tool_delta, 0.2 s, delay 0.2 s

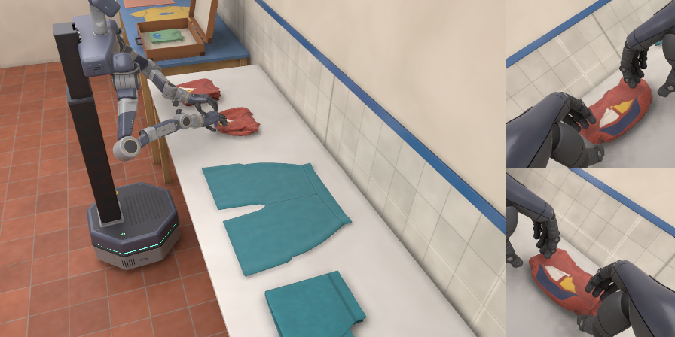R -158 1177 1846, 39 84 37, 68 -53 50, 35, tips 15 22 124, 21 72 125, 4 72 125, -13 73 122, -27 74 109. L -200 1180 1969, 54 84 -5, -84 53 -3, 35, tips 15 -22 124, 21 -72 125, 4 -72 125, -13 -73 122, -28 -75 109. Base. Camera 1226, 1 62 79, 100 -1 0

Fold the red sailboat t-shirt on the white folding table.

R484522478512501502495t501505500i500498500m500499500r500499500l500500500 L485478478488501499498t500499500i500501500m500501500r500501500l500501500 B500500500
